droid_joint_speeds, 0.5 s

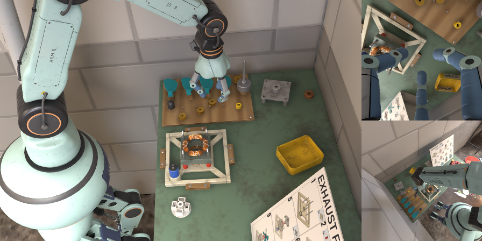R joints -3 14 111 -2 47 16, 431 16 166, 1 -2 -100, 98 -21 1, 44, tips 0 -32 146, 25 14 147, -25 14 147. Torso joints 275. Base. Camera 215 -779 1035, 8 64 -77, 96 -25 -10

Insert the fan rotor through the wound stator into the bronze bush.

[-0.23, 0.30, -0.63, -0.03, 0.34, 0.16, 0.84, 0.000, 0.019, -0.002, -0.014, -0.007, -0.003, 0.014, -0.007, -0.004, 0.000, 0.000, 0.000, 0.000]
